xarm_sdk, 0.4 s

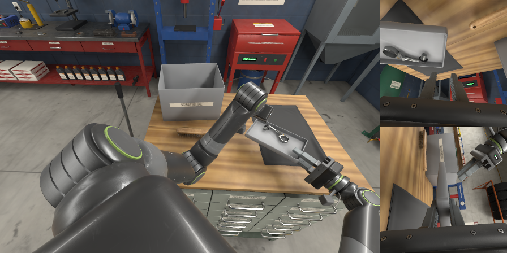R 619 60 1116, 12 99 -1, 0 1 100, 20. L 617 243 1183, 64 9 -77, -14 99 1, 26. Camera 112 60 1618, 46 51 -73, 74 -67 0
right.set_servo_cartesian([618.6, 59.9, 1115.9, 90.6, -0.2, 173.1])
right.set_gripper_position(151)
left.set_servo_cartesian([616.8, 243.2, 1182.7, 179.6, 40.0, -172.5])
left.set_gripper_position(203)

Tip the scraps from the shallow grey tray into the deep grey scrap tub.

right.set_servo_cartesian([616.8, 59.9, 1116.4, 89.5, 0.0, 173.1])
right.set_gripper_position(3)
left.set_servo_cartesian([616.2, 244.1, 1183.5, 179.6, 40.0, -172.5])
